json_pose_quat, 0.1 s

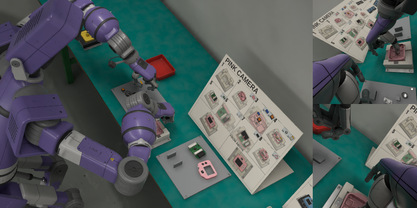R 513 -169 45, 1 0 -100, 100 4 1, 44, tips 15 6 124, 15 87 125, 7 43 74, -10 40 66. L 514 -22 94, 0 0 -100, -67 74 0, 9, tips 18 -30 106, 18 -64 108, 6 -43 74, -10 -40 66. Base. Camera -6 -1117 1437, 30 57 -76, 89 -46 0
{"right": {"position": [0.513, -0.169, 0.045], "rotation": [0.001, 0.695, 0.719, 0.004], "gripper": 0.044, "thumb": [0.015, 0.006, 0.124], "index": [0.015, 0.087, 0.125], "middle": [0.007, 0.043, 0.074], "ring": [-0.010, 0.040, 0.066]}, "left": {"position": [0.514, -0.022, 0.094], "rotation": [0.001, 0.362, -0.932, -0.001], "gripper": 0.009, "thumb": [0.018, -0.030, 0.106], "index": [0.018, -0.064, 0.108], "middle": [0.006, -0.043, 0.074], "ring": [-0.010, -0.040, 0.066]}, "base": [0.000, 0.000, 0.000]}

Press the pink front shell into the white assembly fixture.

{"right": {"position": [0.513, -0.170, 0.032], "gripper": 0.043, "thumb": [0.015, 0.007, 0.125]}, "left": {"thumb": [0.017, -0.029, 0.106], "index": [0.018, -0.065, 0.108]}}
